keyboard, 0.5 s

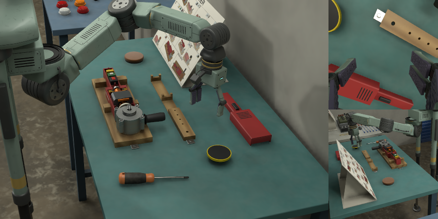R 165 875 1354, -1 100 0, -70 -1 71, 92. Base. Camera 974, 2 55 83, 100 -3 0

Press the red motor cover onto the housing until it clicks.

> d92 f21 w40 q46
